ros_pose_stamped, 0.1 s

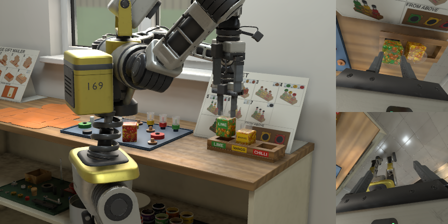R 279 -197 1179, 0 0 -100, 0 -100 0, 110. L 501 203 990, 0 0 -100, 47 -88 0, 45. Base. Camera -405 -1454 1427, 37 90 -23, 93 -37 1
right_pose: {position: {x: 0.2793, y: -0.1967, z: 1.1795}, orientation: {x: -1.000, y: 0.001, z: -0.001, w: 0.001}}
right_gripper: {position: 0.1100}
left_pose: {position: {x: 0.5008, y: 0.2028, z: 0.9901}, orientation: {x: 0.971, y: 0.240, z: -0.002, w: 0.002}}
left_gripper: {position: 0.0451}
base: {forward: 0.0000, left: 0.0000, turn_left: 0.000}

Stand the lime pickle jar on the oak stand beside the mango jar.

right_pose: {position: {x: 0.2791, y: -0.1968, z: 1.1795}, orientation: {x: -1.000, y: 0.001, z: -0.001, w: 0.001}}
left_pose: {position: {x: 0.5007, y: 0.2029, z: 0.9696}, orientation: {x: 0.971, y: 0.240, z: -0.002, w: 0.001}}
left_gripper: {position: 0.0393}
base: {forward: -0.0001, left: 0.0000, turn_left: 0.000}
